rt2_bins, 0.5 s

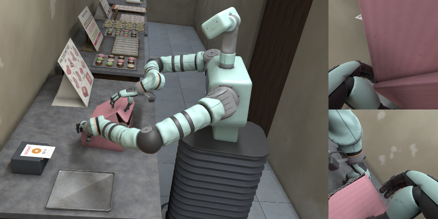R 476 57 991, 32 0 -95, 91 26 31, 47, tips 13 9 105, 18 69 105, 3 69 105. L 617 125 855, 22 -22 -95, -67 67 -31, 57, tips 13 -5 105, 18 -74 106, 3 -74 105. Base. Camera 255 1302 1676, 1 -88 -47, -99 -8 13

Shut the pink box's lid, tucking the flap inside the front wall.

0 121 128 104 129 58 128 112 128 128 128 128 128 128 128 128 128 128 128 128 128 128 128 74 128 128 128 128 128 128 128 128 128 128 128 128
